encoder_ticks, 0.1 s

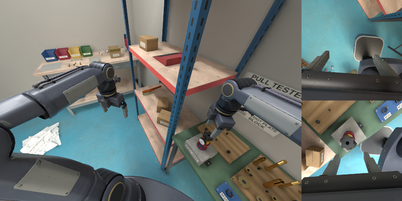R joints -26 12 -3 95 -18 82 106, 400 -148 250, 0 0 -100, -98 -18 0, 58. L joints 0 -7 -1 101 -20 86 0, 331 315 267, 0 0 -100, 0 -100 0, 110. Torso joints 505. Base. Camera 51 28 666, 71 24 -66, 33 -95 0
1751,2183,2009,3125,1842,2980,3256,58,2050,1968,2039,3194,1819,3030,2052,110,505,0,0,2048

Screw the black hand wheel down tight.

1727,2172,2023,3114,1847,3014,3284,58,2050,1968,2039,3193,1819,3030,2052,110,505,0,0,2048
